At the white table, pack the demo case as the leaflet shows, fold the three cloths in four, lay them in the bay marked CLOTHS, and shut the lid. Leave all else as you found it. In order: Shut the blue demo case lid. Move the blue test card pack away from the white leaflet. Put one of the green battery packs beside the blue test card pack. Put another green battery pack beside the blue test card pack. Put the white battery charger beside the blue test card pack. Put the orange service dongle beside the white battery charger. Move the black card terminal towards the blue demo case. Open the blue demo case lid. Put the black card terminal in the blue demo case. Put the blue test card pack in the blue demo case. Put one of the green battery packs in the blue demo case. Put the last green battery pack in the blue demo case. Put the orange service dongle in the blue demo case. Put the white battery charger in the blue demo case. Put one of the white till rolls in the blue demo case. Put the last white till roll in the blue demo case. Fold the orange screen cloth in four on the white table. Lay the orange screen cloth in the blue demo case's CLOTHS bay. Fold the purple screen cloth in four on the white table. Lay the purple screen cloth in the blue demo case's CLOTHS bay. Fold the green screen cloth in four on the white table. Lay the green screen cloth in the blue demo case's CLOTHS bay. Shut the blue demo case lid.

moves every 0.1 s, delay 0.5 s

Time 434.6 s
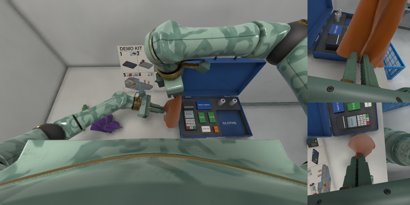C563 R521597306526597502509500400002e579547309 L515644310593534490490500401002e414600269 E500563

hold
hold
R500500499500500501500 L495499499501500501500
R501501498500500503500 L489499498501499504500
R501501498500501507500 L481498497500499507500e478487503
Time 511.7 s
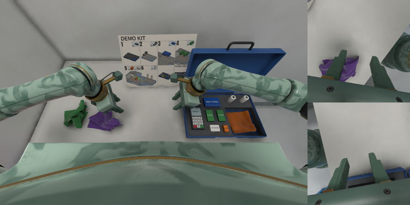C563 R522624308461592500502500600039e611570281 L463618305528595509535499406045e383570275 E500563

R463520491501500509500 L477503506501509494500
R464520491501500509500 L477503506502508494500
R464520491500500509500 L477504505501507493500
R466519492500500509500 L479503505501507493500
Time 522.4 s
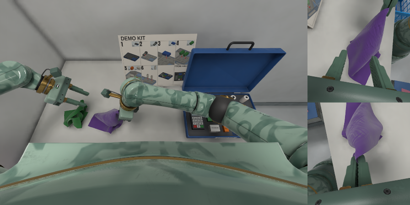C563 R463631299459591501500500600002e557590288 L427620314564577499499500400045e365553252 E500563

R528469504499500488500 L511500499500500496500
R528469504499500488500 L512500499500500496500
R528468505499500489500 L512500498500500495500
R528469505499500489500e508459511 L513500498500500495503
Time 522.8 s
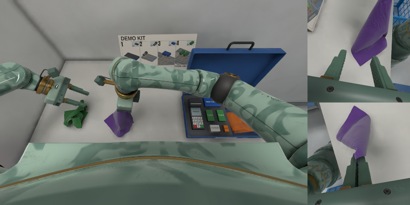C563 R472613302479598501502500600002e555577299 L427619314569573499499500400048e365553251 E500563

R529472504499500489500e509461508 L518501498500500496500
R530476504499500489500e511464505 L525501498500500496500
R532479504499500490500e514468503 L532501497500500496500
R532482503499500491500e516471501 L537501497500500496500
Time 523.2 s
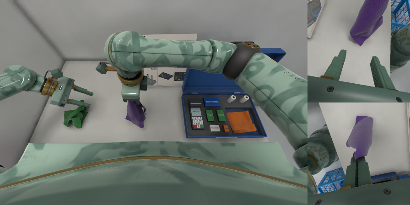C563 R484599304496600501502499600002e558559308 L432620314573568499499500400048e366556252 E500563

R532484503500500491500e517474500 L538502497500500496500
R529484503500500492500 L536501497501500497500
R522488502499500494500 L527501497501500497500
R514492501499500496500 L516500498
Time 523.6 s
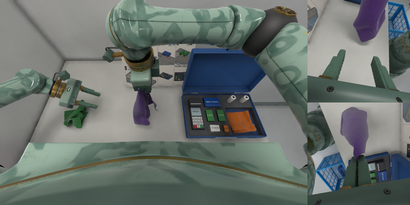C563 R496589306510599500502500600002e562542311 L440620313577563499498500400051e368559253 E500563

L508500498
R502499499
hold
hold
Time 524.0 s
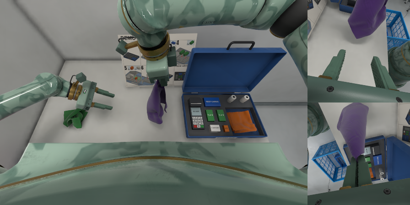C563 R510580307523597500502499600002e569530311 L458620311581558499498500400051e371566256 E500563

hold
hold
L500500500
L500501500
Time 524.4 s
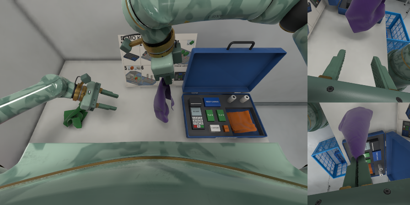C563 R513579307526597499502500600002e572527311 L461621311582558499498500400051e372568257 E500563

hold
hold
hold
hold
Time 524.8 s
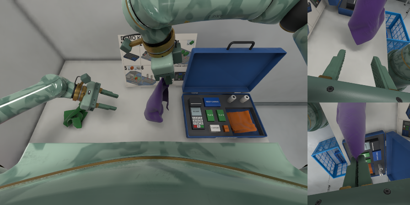C563 R513579307526597499502500600002e572527311 L461621311582558499498500400051e372568257 E500563

hold
hold
hold
hold
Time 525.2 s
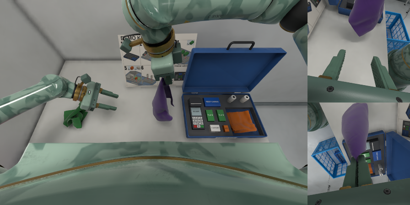C563 R513579307526597499502500600002e572527311 L460621311582558499498500400051e372568257 E500563

hold
hold
hold
hold
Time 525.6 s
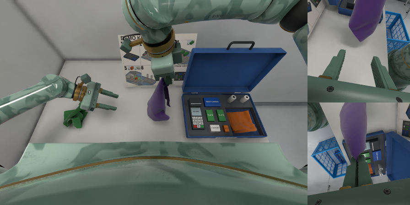C563 R513579307526597499502500600002e572527311 L461621311582558499498500400051e372568257 E500563

hold
hold
hold
hold
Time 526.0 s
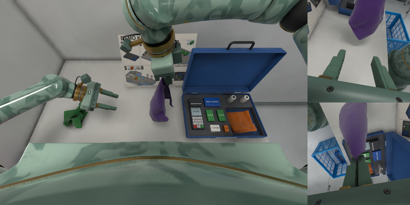C563 R513579307526597499502500600002e572527311 L461621311582558499498500400051e372568257 E500563

hold
hold
hold
hold
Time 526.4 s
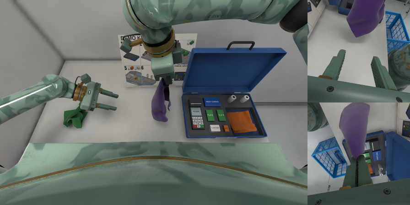C563 R513579307526597499502500600002e572527311 L461621311582558499498500400051e372568257 E500563

hold
hold
hold
hold
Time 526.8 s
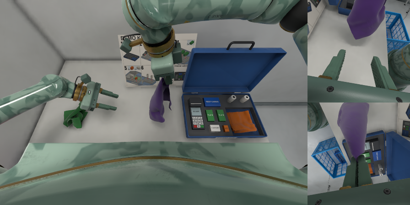C563 R513579307526597499502500600002e572527311 L461621311582558499498500400051e372568257 E500563

hold
hold
hold
hold
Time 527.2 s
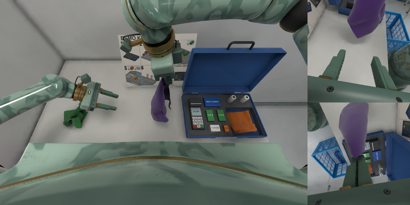C563 R513579307526597499502500600002e572527311 L461621311582558499498500400051e372568257 E500563

hold
hold
hold
hold
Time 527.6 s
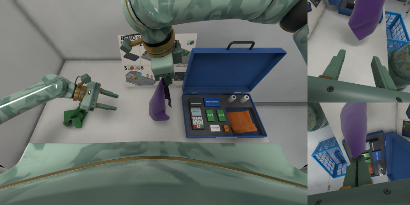C563 R513579307526597499502500600002e572527311 L461621311582558499498500400051e372568257 E500563

hold
hold
hold
hold
